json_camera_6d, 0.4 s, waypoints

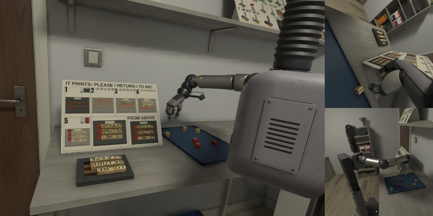R 50 47 946, -16 92 37, -76 12 -64, 16, tips 13 20 104, 13 60 106, 5 36 62, -8 34 55. Base. Camera 379, 10 -97 -23
{"arm": {"position": [0.050, 0.047, 0.946], "rotation": [0.632, 0.382, -0.675, -0.758, 0.120, -0.642], "gripper": 0.016, "thumb": [0.013, 0.020, 0.104], "index": [0.013, 0.060, 0.106], "middle": [0.005, 0.036, 0.062], "ring": [-0.008, 0.034, 0.055]}, "base": [0.000, 0.000, 0.000]}

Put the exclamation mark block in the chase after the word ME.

{"arm": {"position": [0.035, 0.079, 0.980], "rotation": [0.381, 0.419, -0.824, -0.909, 0.005, -0.418], "gripper": 0.016, "thumb": [0.013, 0.020, 0.104], "index": [0.013, 0.059, 0.106], "middle": [0.005, 0.036, 0.062], "ring": [-0.008, 0.034, 0.055]}, "base": [0.000, 0.000, 0.000]}
